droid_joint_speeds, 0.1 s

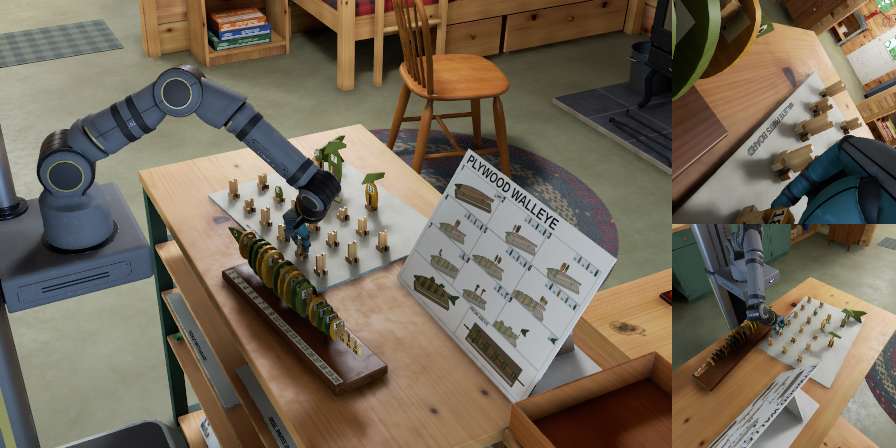R joints 15 52 -22 81 52 79 -158, 477 -132 39, 17 2 -99, -15 99 0, 11, tips 13 22 104, 12 55 105, 5 37 56. Torso joints 582. Base. Camera -118 -1549 1059, 36 76 -53, 90 -43 0

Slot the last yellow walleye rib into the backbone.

[-0.03, -0.23, -0.04, 0.04, -0.08, 0.13, 0.12, 1.00, 0.000, 0.000, 0.000, 0.000, 0.000, 0.000, 0.000, 0.000, 0.000, 0.000, 0.000, 0.000, 0.00]
